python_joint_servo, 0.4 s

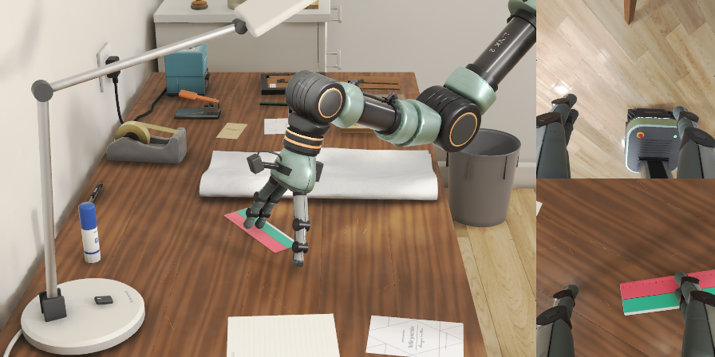R joints 43 10 73 7 -97 100, 681 -326 742, 33 -4 -94, -24 -97 -4, 126, tips 0 -75 146, 12 74 147, -12 76 146. L joints 26 0 85 0 -111 90, 543 238 638, 0 0 -100, 0 -100 0, 126, tips 0 75 145, 12 -74 147, -12 -74 147. Torso joints 515. Camera 1500 614 1429, -59 -69 -42, -75 66 -2
right.servo_j([0.745, 0.177, 1.278, 0.119, -1.688, 1.754])
right.gripper.move(0.126)
right.move_thumb(0.000, -0.075, 0.146)
right.move_index(0.012, 0.074, 0.147)
right.move_middle(-0.012, 0.076, 0.146)
left.servo_j([0.450, -0.001, 1.488, -0.002, -1.937, 1.570])
left.gripper.move(0.126)
left.move_thumb(0.000, 0.075, 0.145)
left.move_index(0.012, -0.074, 0.147)
left.move_middle(-0.012, -0.074, 0.147)
torso.move(0.515)

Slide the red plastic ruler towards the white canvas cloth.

right.servo_j([0.772, 0.190, 1.279, 0.138, -1.737, 1.669])
right.move_thumb(0.000, -0.074, 0.146)
right.move_middle(-0.012, 0.072, 0.148)
left.servo_j([0.450, -0.001, 1.490, -0.002, -1.938, 1.570])
